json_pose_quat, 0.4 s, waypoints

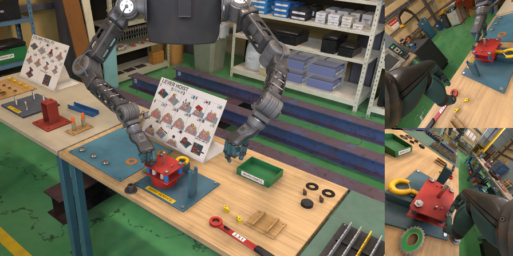R 497 -158 85, 0 1 -100, 81 59 1, 5, tips 18 35 106, 18 64 108, 7 45 63, -10 43 55. L 667 165 215, -1 0 -100, -32 95 1, 17, tips 15 -25 125, 15 -70 125, 6 -43 74, -10 -40 66. Base. Camera 1833 -68 947, -88 6 -46, 6 100 2
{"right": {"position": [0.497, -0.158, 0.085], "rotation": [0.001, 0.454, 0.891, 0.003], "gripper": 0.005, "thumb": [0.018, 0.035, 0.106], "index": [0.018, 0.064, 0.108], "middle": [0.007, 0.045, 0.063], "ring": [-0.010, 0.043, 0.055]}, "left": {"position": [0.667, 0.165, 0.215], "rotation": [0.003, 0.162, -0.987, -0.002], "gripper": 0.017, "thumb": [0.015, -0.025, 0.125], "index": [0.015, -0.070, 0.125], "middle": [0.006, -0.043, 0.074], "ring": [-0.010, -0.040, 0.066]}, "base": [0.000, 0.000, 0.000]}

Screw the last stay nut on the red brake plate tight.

{"right": {"position": [0.498, -0.158, 0.084], "rotation": [0.001, 0.471, 0.882, 0.003], "gripper": 0.000, "thumb": [0.019, 0.050, 0.098], "index": [0.021, 0.049, 0.099]}, "left": {"index": [0.015, -0.069, 0.125], "middle": [0.006, -0.044, 0.074]}}
